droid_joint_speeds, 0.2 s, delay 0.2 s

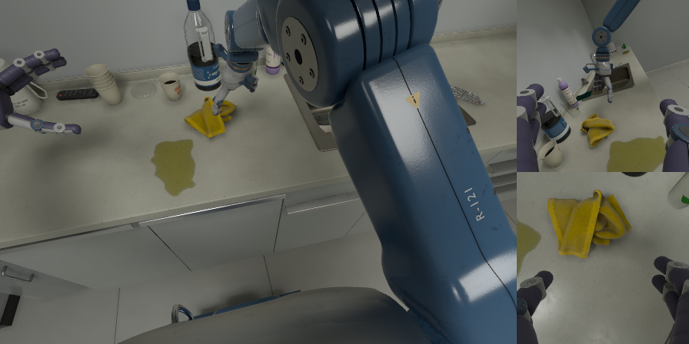R joints 134 -16 71 19 -39 57, 715 -72 992, 37 11 -92, 54 -83 11, 115, tips 0 -67 145, 12 65 147, -12 65 147. L joints 138 39 77 54 -87 -58, 601 260 1146, 17 -98 -7, -89 -13 -43, 126, tips 0 75 145, 12 -74 147, -12 -74 147. Torso joints 685. Camera 149 -16 1435, 56 -13 -82, -22 -98 0

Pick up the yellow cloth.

[-0.52, -0.07, -0.78, -0.30, -0.19, 0.65, 0.09, 0.000, 0.000, 0.000, 0.000, 0.000, 0.000, 0.000, 0.000, 0.000, 0.02, 0.01, 0.02, -0.01, 0.01, 0.00, 0.00, 0.000, 0.000, 0.000, 0.000, 0.000, 0.000, 0.000, 0.000, 0.000, 0.000]
